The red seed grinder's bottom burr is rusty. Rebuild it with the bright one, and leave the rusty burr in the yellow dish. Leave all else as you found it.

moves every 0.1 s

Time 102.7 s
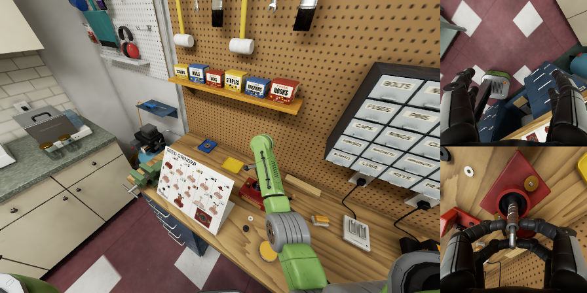C542 R555659366521598503486500599017t518483631i518515631m482509630r482491631e547613289 L332635257500600500480500598126t518574647i518426647m482426647r482574647e404597245 E498542

Rm500495500r500505500
Rm500495500r500505500
Rt500505498i500495498m500496497r500504497
Rt500509496i500490495m500492494r500508494
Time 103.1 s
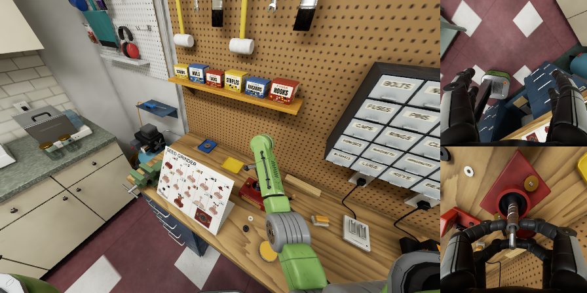C542 R555659366521598503486500599014t518484630i518514630m482506630r482494630e547613289 L332635257500600500480500598126t518574647i518426647m482426647r482574647e404597245 E498542

Rt500511495i500486493m500489492r500512492
Rt500509496r500511493
Rm500489493
hold
hold
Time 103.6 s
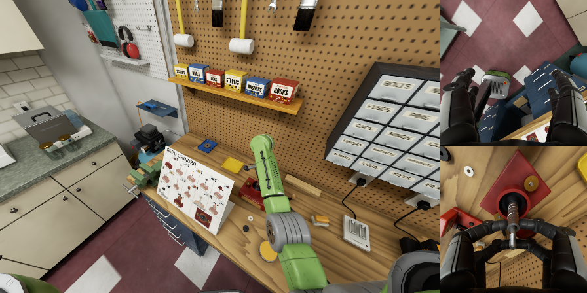C542 R555659366521598503486500599012t518486630i518514630m482506629r482494630e547613289 L332635257500600500480500598126t518574647i518426647m482426647r482574647e404597245 E498542

R501490499
R501479499
R501472499
R501471498
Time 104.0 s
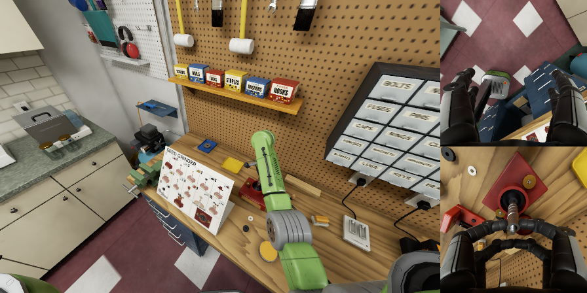C542 R555653366521598503486500599012t518486630i518514630m482506629r482494630e547610289 L332635257500600500480500598126t518574647i518426647m482426647r482574647e404597245 E498542

R501470499
R501470499
R501470499
R501470499e500474502
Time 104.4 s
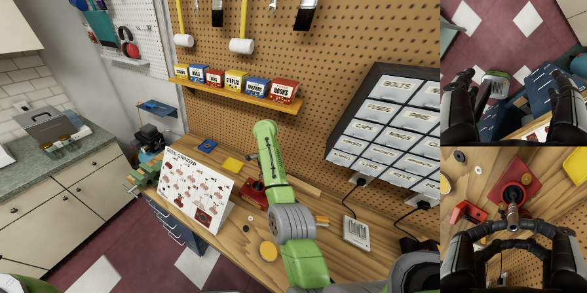C542 R555640366521598503486500599012t518486630i518514630m482506629r482494630e547602291 L332635257500600500480500598126t518574647i518426647m482426647r482574647e404597245 E498542

R502470499e500473502 Le500499500
R503471499
R507480499500501500500
R513489500500502500500
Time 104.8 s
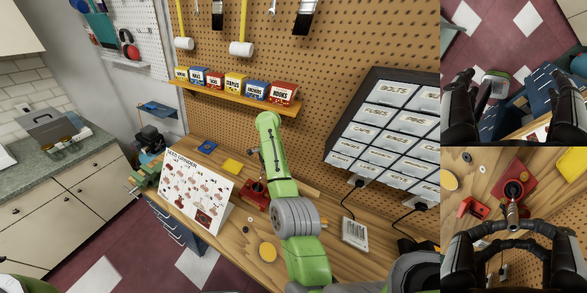C542 R556632366521598503486500599012t518486630i518514630m482506629r482494630e547596291 L332638257500600500480500598126t518574647i518426647m482426647r482574647e404600245 E498542

R524503501500503501500
R533515502500504501500e513508504
R540527502500507500500e515513503
R543533502500508499500
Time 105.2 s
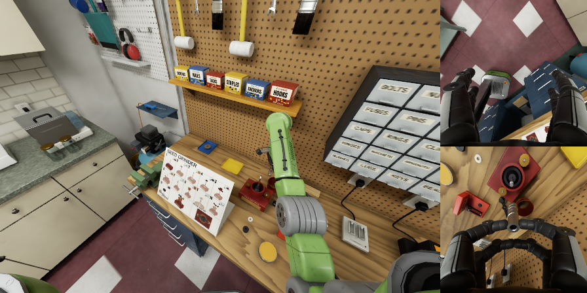C542 R568636367521598501493501600012t518486630i518514630m482506629r482494630e552597293 L332637257500600500480500598126t518574647i518426647m482426647r482574647e405599245 E498542

R543537503500509499500
R541538503501510500500
R540539503501511500500
R538540502501510499500
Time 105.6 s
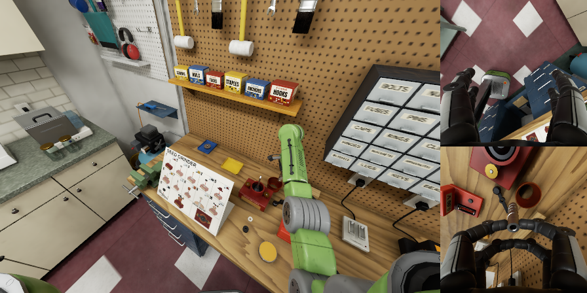C542 R585652369521598497508501600012t518486630i518514630m482506629r482494630e559604296 L332637257500600500480500598126t518574647i518426647m482426647r482574647e404599245 E498542

R537542502501510499500
R536543502501509499500
R533544502501508499500
R528545502501506499500
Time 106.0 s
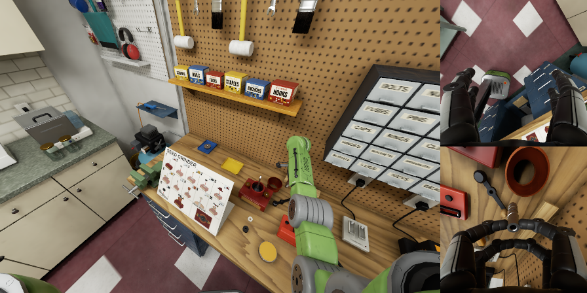C542 R599670370521598494521502598012t518486630i518514630m482506629r482494630e565609300 L332637257500600500480500598126t518574647i518426647m482426647r482574647e404599245 E498542

R518540501501504500500
R508531500
R502521499
R500513499
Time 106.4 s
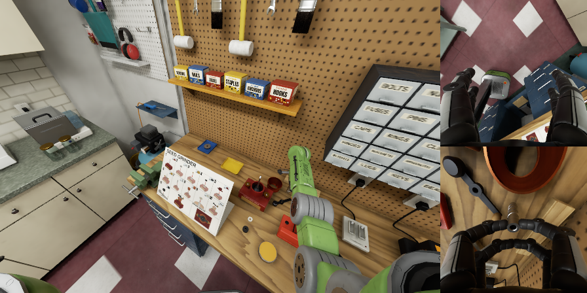C542 R604684370520598493525502597012t518486630i518514630m482506629r482494630e568612302 L332637257500600500480500598126t518574647i518426647m482426647r482574647e404599245 E498542

R500506499
hold
hold
R500500499
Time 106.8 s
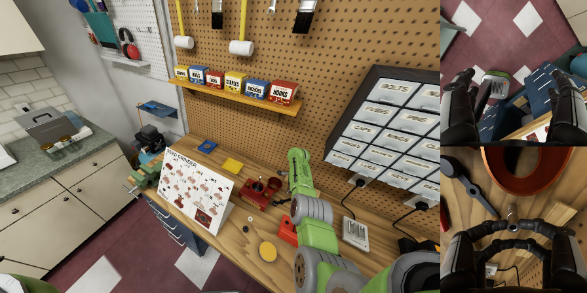C542 R604686371521598494524501597012t518486630i518514630m482506629r482494630e568612302 L332637257500600500480500598126t518574647i518426647m482426647r482574647e404599245 E498542

Rt500506497i500490495m500491495r500509495
Rt500502499i500496499m500497499r500503499
Rt500499500i500501500m500501500r500499500
Rt500499500
Rt500498500i500502500m500502500r500498500
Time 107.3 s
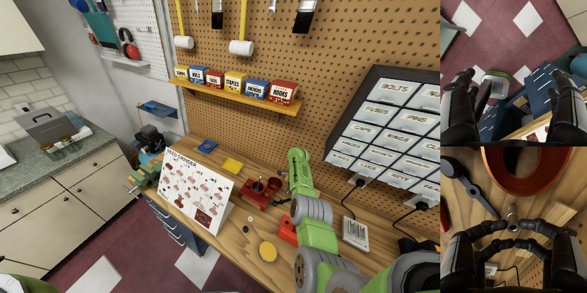C542 R604686371521598494524501597015t518484631i518516630m482507630r482493630e568612302 L332637257500600500480500598126t518574647i518426647m482426647r482574647e404599245 E498542

Rt500498500i500502500m500502500r500498500
R501500499t500494500i500506500m500507500r500493500
Rt500491500i500509500m500514500r500486500
Rt500494500i500507500r500487500
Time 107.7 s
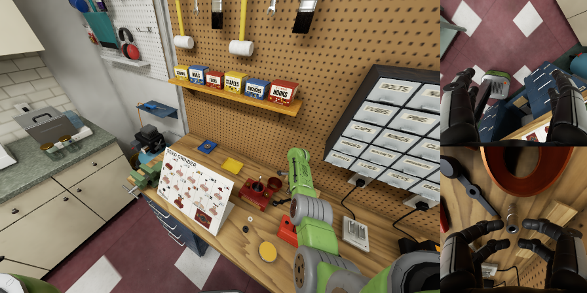C542 R604686371521598494524501597030t518477631i518522631m482517630r482483630e568612302 L332637257500600500480500598126t518574647i518426647m482426647r482574647e404599245 E498542

Rt500499500i500502500
Rm500504501
hold
hold
hold
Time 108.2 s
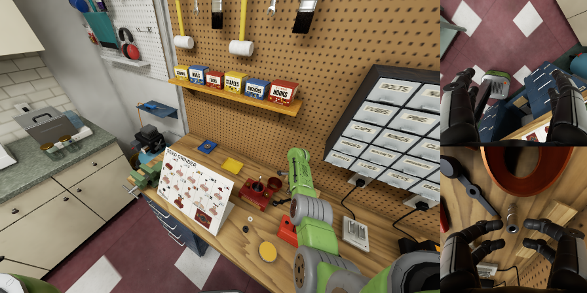C542 R604686371521598494524501597030t518477631i518523631m482523631r482478630e568612302 L332637257500600500480500598126t518574647i518426647m482426647r482574647e404599245 E498542

R498489500t501498500i500502500m500502500r500497500
R496478500
R491469501501501500500m500502500
R485466501500502501500t500499500
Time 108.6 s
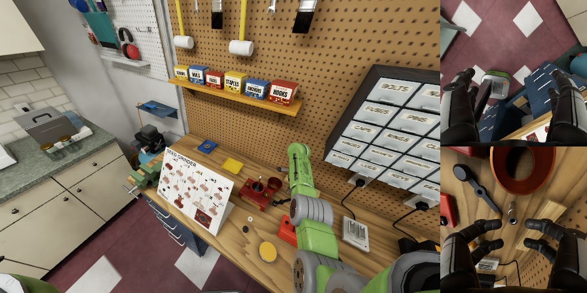C542 R601677371521598495525500597033t519475631i518525631m482524631r482475630e567611301 L332637257500600500480500598126t518574647i518426647m482426647r482574647e404599245 E498542

R474462502500503502500
R466462502500504502500
R460463502501505503500e484487501
R457465503501506504500
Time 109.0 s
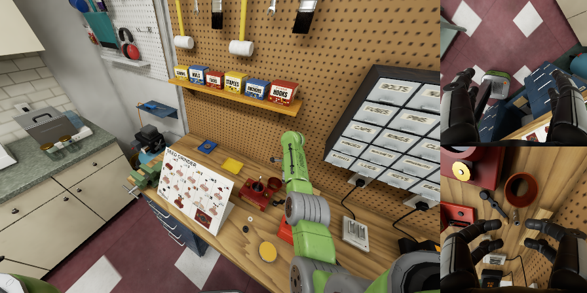C542 R587661372517598495531499595034t519475631i518525631m482525631r482475630e562605300 L332637257500600500480500598126t518574647i518426647m482426647r482574647e404599245 E498542

R455467503501507504500
R453470502500508504500
R451473502501508505500
R450477503501508505500e483486503
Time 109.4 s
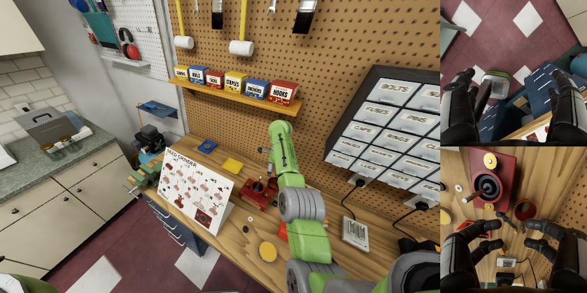C542 R566649374512599496541499591034t519475631i518525631m482525631r482475630e555598300 L332637257500600500480500598126t518574647i518426647m482426647r482574647e404599245 E498542

R449483503502508505500e482492503
R448491503502508505500e482495504
R453503502502507504500e483499501
R460515501501506504500
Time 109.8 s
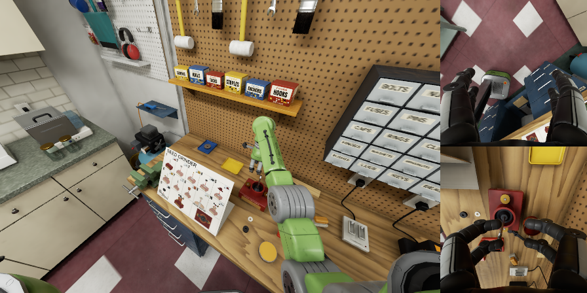C542 R546648375506600497550499587034t519475631i518525631m482525631r482475630e547596300 L332637257500600500480500598126t518574647i518426647m482426647r482574647e404599245 E498542

R469529500501506504500
R476540500502505503500
R485548500503505503500
R492549500502504503500
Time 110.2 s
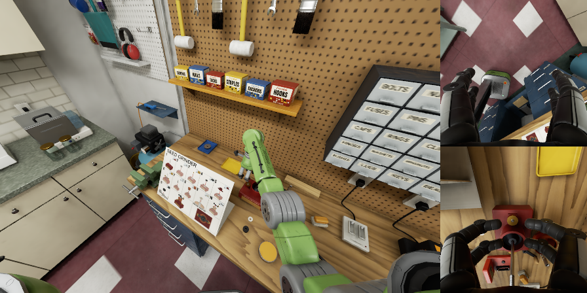C542 R536665376502600499557500582034t519475631i518525631m482525631r482475630e544603300 L332637257500600500480500598126t518574647i518426647m482426647r482574647e405599245 E498542

R497541499502503502500
R499528499
R501515499
R501506499
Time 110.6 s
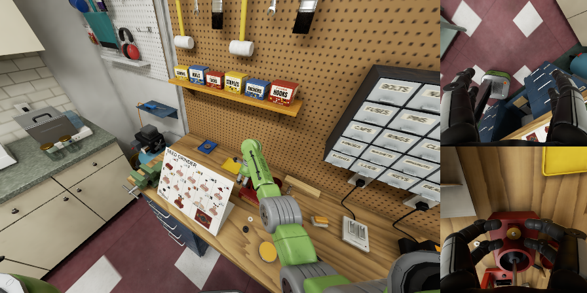C542 R535675376501600500558500581034t519475631i518525631m482525631r482475630e543608299 L332637257500600500480500598126t518574647i518426647m482426647r482574647e404599245 E498542

hold
hold
hold
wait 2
R502502499500506500500
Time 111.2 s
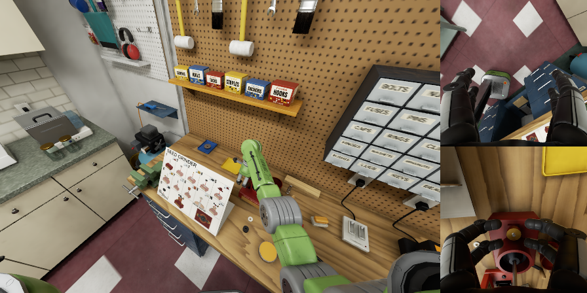C542 R535676376501600500558499581034t519475631i518525631m482525631r482475630e544609299 L332637257500600500480500598126t518574647i518426647m482426647r482574647e404599245 E498542

R503504500500511501500
R503506500500515501500
R503506501500516500500
R504507501500516500500
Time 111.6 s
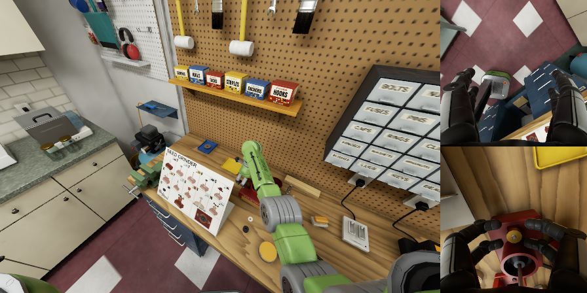C542 R536678376500600500573500569034t519475631i518525631m482525631r482475630e544608300 L332637257500600500480500598126t518574647i518426647m482426647r482574647e404599245 E498542

R503509501501514500500
R502511499500510500500
R502511499500505500500t500504500i500497500m500497500r500502500
R502506499t500506500i500495500m500495500r500508500
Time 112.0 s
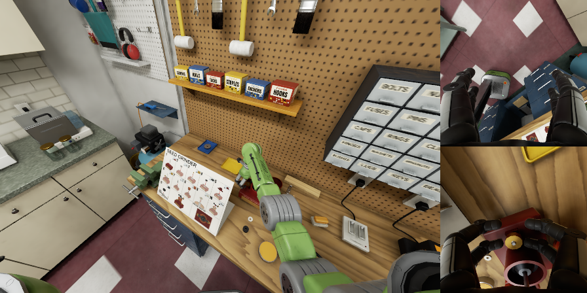C542 R537682377500600499582500557033t519476631i518524631m482524631r482475630e544609301 L332637257500600500480500598126t518574647i518426647m482426647r482574647e404599245 E498542

Ri500495500m500495500r500510500
R501499499501500501500i500495500m500495500r500505500
Rt500502500i500495500m500499500r500498500
Ri500495500
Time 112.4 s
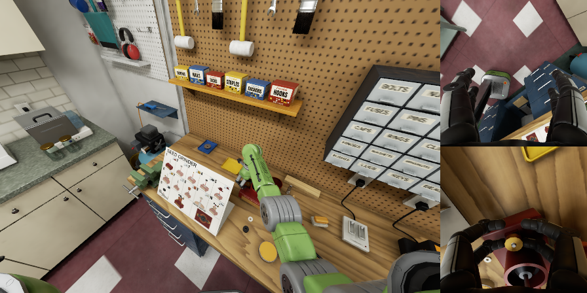C542 R537683377500600500582500557021t519481631i518518631m482521632r482479631e544610300 L332637257500600500480500598126t518574647i518426647m482426647r482574647e405599245 E498542

Rt500503500
Rt500503500
Rt500503498i500494497m500491496r500509497
Rt500508494i500484490m500481490r500519490
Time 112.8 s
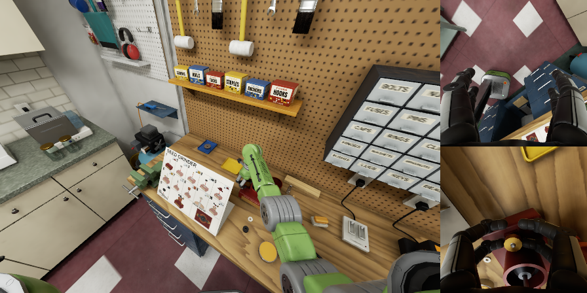C542 R537683377500600500582500557013t519484630i518514630m482520631r482478631e544610300 L332637257500600500480500598126t518574647i518426647m482426647r482574647e404599245 E498542

Rt500514490i500477483m500473482r500528483
Ri500482487m500473482r500527482
R500499499500499500500t500505497i500491495m500476485r500524486
R500498498500492500500t500501500i500496499m500482490r500518491
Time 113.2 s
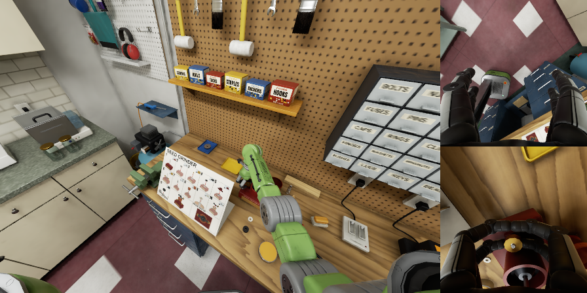C542 R537684377500600500582500557000t519491625i518503624m482518630r482480630e544610300 L332637257500600500480500598126t518574647i518426647m482426647r482574647e404599245 E498542

R499498497500485500500t500497502i500501501m500488494r500512494e499504500
R499499497500482500500t500494505i500512506m500496501r500506501
R499499497500481500500m500495501r500507501
R499499496500481500500m500494500r500508500
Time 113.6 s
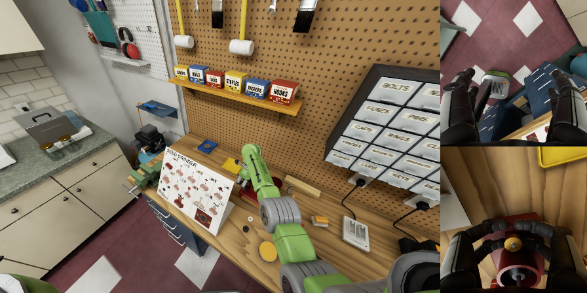C542 R536682376500600500566500575009t519486629i518511629m482520632r482479632e544611299 L332637257500600500480500598126t518574647i518426647m482426647r482574647e404598245 E498542

R499501496500481500500i500504502m500493498r500510498
R499501497500480500500m500491497r500510497
R499501497500480500500m500490497r500511497
R500501496500481500500m500489496r500512496
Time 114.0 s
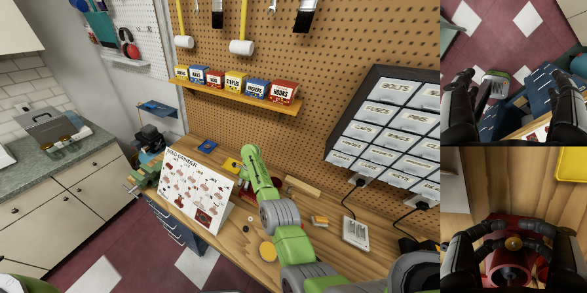C542 R535682375500600500543500591014t519485630i518515631m482520633r482480633e544612299 L332637257500600500480500598126t518574647i518426647m482426647r482574647e404599245 E498542

R500501496500482500500t500496500i500504500m500493496r500509496
R500501497500489501500t500491500i500510500m500499496r500502496
R501501498499496501500t500491500m500500495r500501495
Rm500500496r500499496
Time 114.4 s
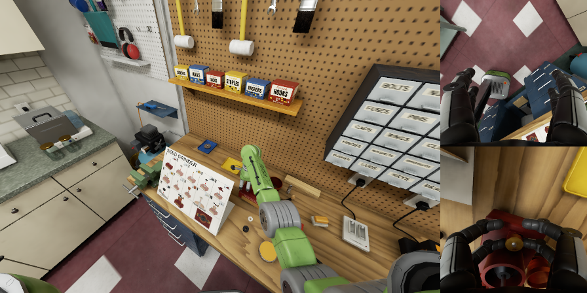C542 R535683374500600500527500596029t519477630i518522631m482522630r482480631e544613298 L332637257500600500480500598126t518574647i518426647m482426647r482574647e404599245 E498542

Rm500500497r500499497
Rm500501499r500499498
Rr500499499
Rm500502501r500498500
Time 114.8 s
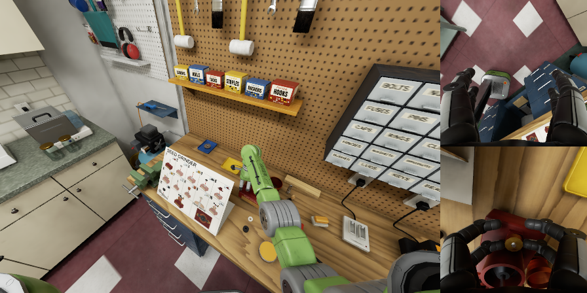C542 R535682374499600499527501596034t519475630i518525631m482522628r482478628e544613298 L332637257500600500480500598126t518574647i518426647m482426647r482574647e404599245 E498542

R501500499501501500500m500502502r500498502
R501500500500506500500m500502502r500498502
R501500501500512500500r500498502
R502499502500515500500
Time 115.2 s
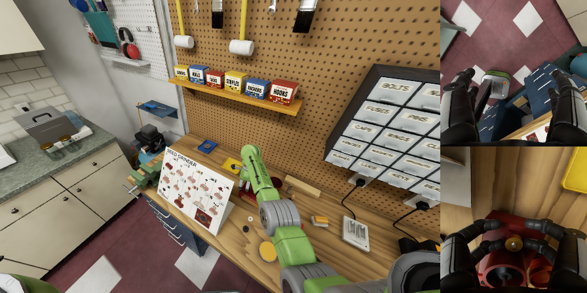C542 R535683375500600500535500594034t519475630i518525631m482525630r482476630e544612298 L332637257500600500480500598126t518574647i518426647m482426647r482574647e404599245 E498542

R503499501500516500500
R510499498500516500500
R514499494501515500500
R505499485500510500500e502508486
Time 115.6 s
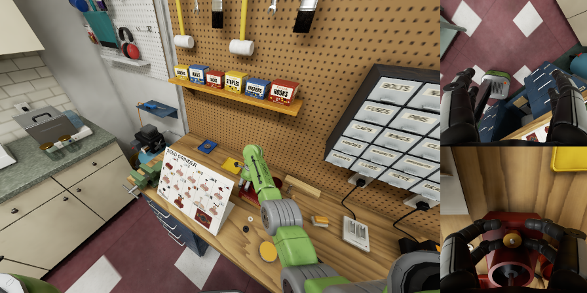C542 R538683374500600500555500583034t519475630i518525631m482525630r482475630e545612297 L332637257500600500480500598126t518574647i518426647m482426647r482574647e405599245 E498542

R492499481500504500500
R489500491
R493501505
R492500511m500494499
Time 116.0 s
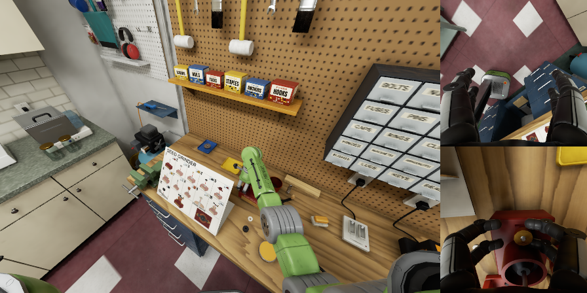C542 R535682372500600500558500581034t519475630i518525631m482529631r482475630e544613295 L332636257500600500480500598126t518574647i518426647m482426647r482574647e404598246 E498542

R488500509m500494499
R482500501m500493498
R482500496m500491498
R500500512m500489497
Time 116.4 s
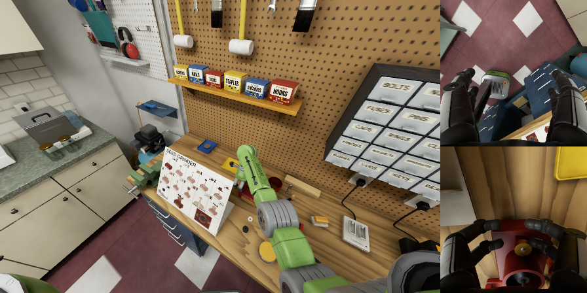C542 R529682373500600500558500581034t519475630i518525631m482533632r482475630e541612296 L332636257500600500480500598126t518574647i518426647m482426647r482574647e404598244 E498542

R521500532m500486496
R523498524m500491497
R513499499m500501500
R509501484m500504502r500505499
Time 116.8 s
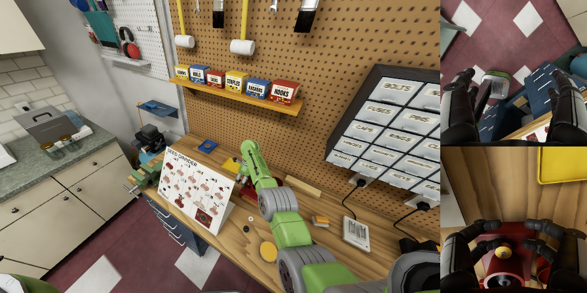C542 R535682381500600500559501581034t519475630i518525631m482521629r482471631e544608305 L332637257500600500480500598126t518574647i518426647m482426647r482574647e405598245 E498542

R513500484
R519499492r500506498
R522499500m500501500r500508498
R506500488
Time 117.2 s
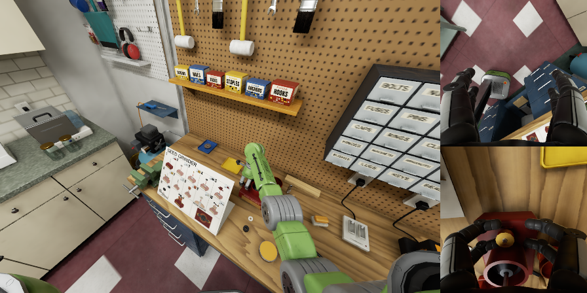C542 R541682378500600500559500581034t519475630i518525631m482524631r482469632e546610302 L332636257500600500480500598126t518574647i518426647m482426647r482574647e405598246 E498542

R483500470r500511497
R480500475r500505498
R489498498r500499500
R493499510
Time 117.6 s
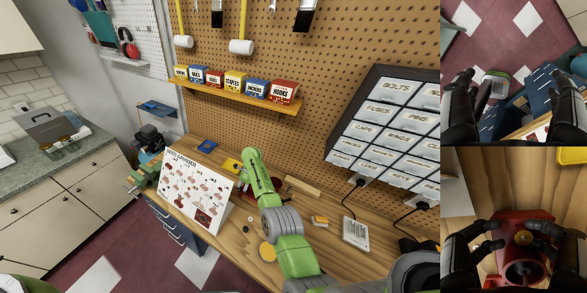C542 R535682371500600500558500581034t519475630i518525631m482530632r482478630e544613294 L332636257500600500480500598126t518574647i518426647m482426647r482574647e404598245 E498542

R489499511m500494498r500497501
R483500503m500493498
R480500496m500491497
R495500509m500489497
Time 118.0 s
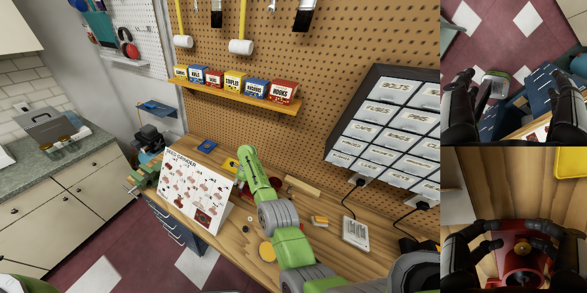C542 R529682373500600500558500581034t519475630i518525631m482534632r482475631e541611296 L332636257500600500480500598126t518574647i518426647m482426647r482574647e404598244 E498542

R518500530m500486496
R527498533m500489497
R517498519m500500501
R508500505m500504502r500503499
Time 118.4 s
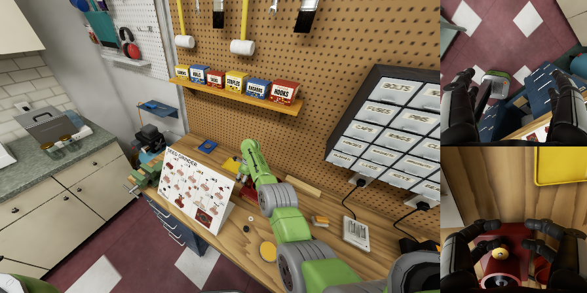C542 R536682384500600499559501581034t519475630i518525631m482520629r482471632e544605309 L332637257500600500480500598126t518574647i518426647m482426647r482574647e405598245 E498542

Rr500505499
Rr500506499
Rr500507498
R504500490m500501500
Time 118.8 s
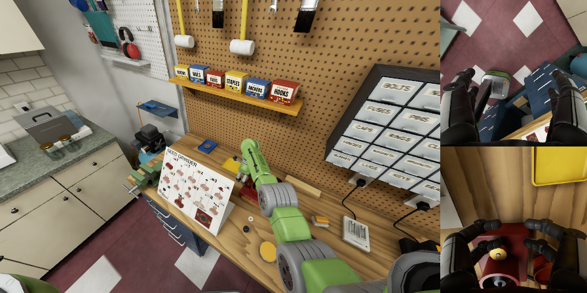C542 R536682384500600500559500581034t519475630i518525631m482524631r482472631e544605308 L332637257500600500480500598126t518574647i518426647m482426647r482574647e405598245 E498542

R504500481r500507498
R508500479e503514480 Le499499501
R515500482
R522500491
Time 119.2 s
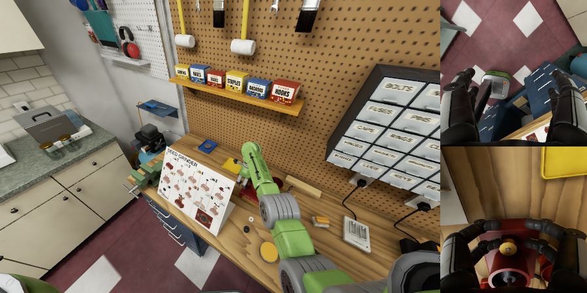C542 R537682378500600500559500581034t519475630i518525631m482525631r482471632e546610301 L333637257500600500480500598126t518574647i518426647m482426647r482574647e406598245 E498542

R524500499r500509497
R506500489
R483500471r500511496
R480500475r500509496
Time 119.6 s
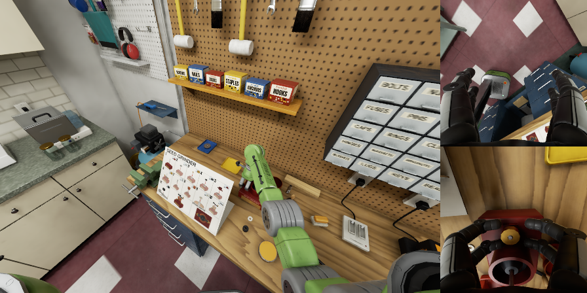C542 R537682372500600500559500581034t519475630i518525631m482525631r482478629e544612295 L332636257500600500480500598126t518574647i518426647m482426647r482574647e404598245 E498542

R489498497r500501500
R493499509r500496502
R490499510m500494498r500494502
R483500503m500493498
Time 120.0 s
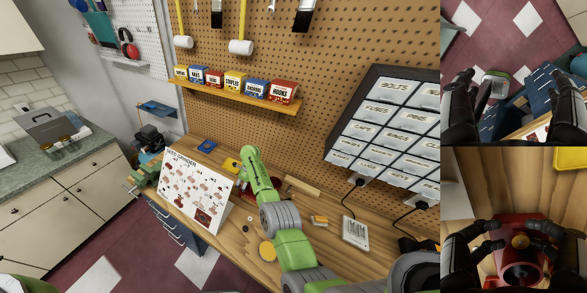C542 R533682374500600500558500581034t519475630i518525631m482531632r482478630e542611298 L332636257500600500480500598126t518574647i518426647m482426647r482574647e404598246 E498542

R480500497m500491497
R495500510m500488497r500499501
R518500530m500485496
R525498527m500489497
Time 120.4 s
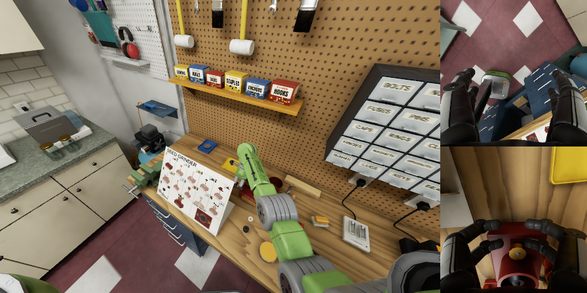C542 R533682379500600499558500581034t519475630i518525631m482523630r482475631e543608304 L332637257500600500480500598126t518574647i518426647m482426647r482574647e405598245 E498542

R516498503m500500501
R510500486m500504502r500503499
R512500484r500505498
R517500491m500503500r500506498
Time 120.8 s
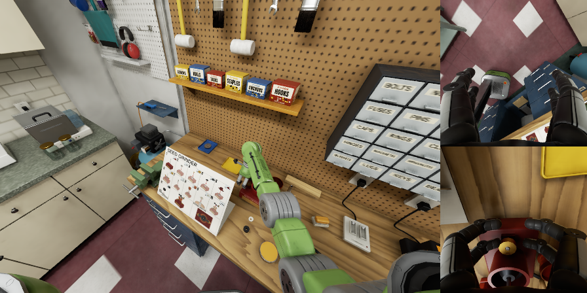C542 R537682378500600500559500581034t519475630i518525631m482523631r482470632e545609301 L333636257500600500480500598126t518574647i518426647m482426647r482574647e405598245 E498542

R522500500m500502500r500507498
R510500491r500509497
R487500472r500511497e495514471
R479500472r500509497
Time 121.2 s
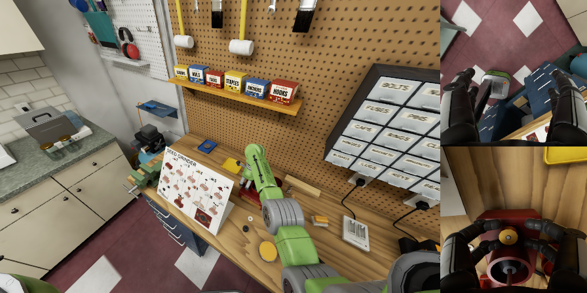C542 R538682373500600500559500581034t519475630i518525631m482525631r482476630e545612296 L332636257500600500480500598126t518574647i518426647m482426647r482574647e404598245 E498542

R487498493r500502499
R493499509m500495499r500498501
R491499511m500493498r500496501
R485499505m500493498
